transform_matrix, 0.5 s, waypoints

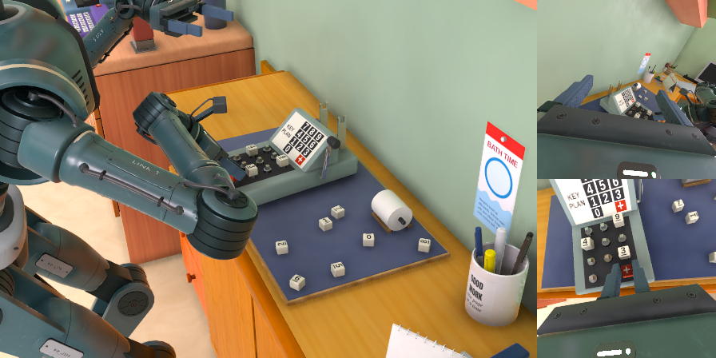R 385 -86 841, 65 10 -75, 15 -99 1, 21. L 427 172 1039, 68 -73 -7, -73 -68 7, 110. Base. Camera 127 -1144 1524, 25 80 -55, 95 -32 -4
right matrix: 0.745 0.153 0.650 0.385 0.119 -0.988 0.096 -0.086 0.657 0.006 -0.754 0.841; gripper: 0.021
left matrix: 0.100 -0.730 0.676 0.427 -0.002 -0.680 -0.733 0.172 0.995 0.072 -0.070 1.039; gripper: 0.110
base: 0.000 0.000 0.000

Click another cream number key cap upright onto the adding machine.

right matrix: 0.743 0.155 0.651 0.385 0.120 -0.988 0.097 -0.086 0.659 0.006 -0.752 0.855; gripper: 0.022
left matrix: 0.100 -0.730 0.676 0.426 -0.002 -0.680 -0.733 0.172 0.995 0.072 -0.070 1.039
